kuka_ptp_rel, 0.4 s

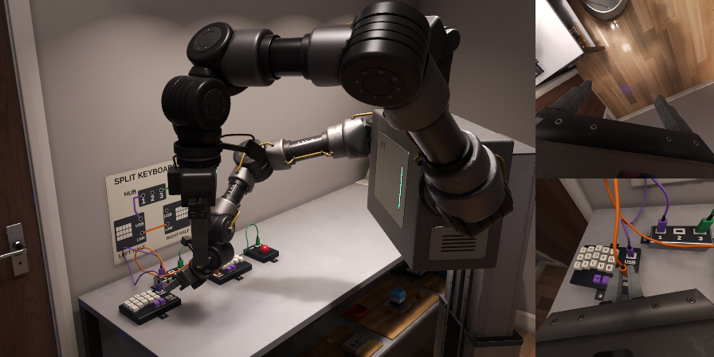R joints 77 20 -122 77 -47 -54 -6, 675 -285 60, 68 -35 -64, -46 -89 -1, 11. L joints 143 29 -138 87 -78 45 134, 534 348 494, 0 0 -100, 0 100 0, 110. Torso joints 825. Base. Camera 487 1058 816, -7 -95 -30, -100 7 0

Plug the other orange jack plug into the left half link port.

R: PTP_REL {A1 -1.41, A2 -0.90, A3 -1.36, A4 -2.61, A5 3.16, A6 0.76, A7 -1.54}
R: GRIP(0.0)
L: PTP_REL {A1 -0.22, A2 -0.27, A3 -0.08, A4 -0.41, A5 0.02, A6 0.12, A7 -0.16}
